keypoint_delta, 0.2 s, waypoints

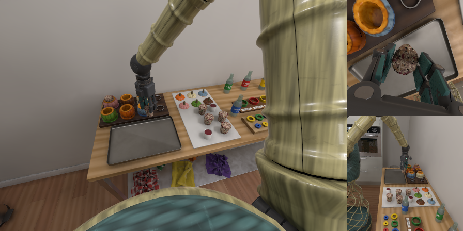R -135 471 535, 0 100 -1, 86 0 -52, 47. Base. Head -16 45. Camera 620, 0 71 70, 100 0 0

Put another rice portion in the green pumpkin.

R447494509502500498494501503 B500500500
